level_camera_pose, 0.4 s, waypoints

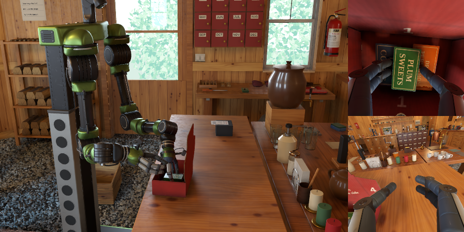R -53 599 1250, 93 31 -17, -18 1 -98, 40, tips 0 -29 145, 12 28 147, -12 28 146. L -11 788 1522, 17 99 -3, -18 1 -98, 60, tips 0 39 145, 12 -38 147, -12 -38 147. Base. Camera 1650, 0 30 95, 100 1 0
R487650562593531483482501402040t500500500i500500500m500500500 L497697631517599497482501402060t500500500i500500500m500500500 B500500500

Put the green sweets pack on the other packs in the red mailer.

L495683632517599497482500402061
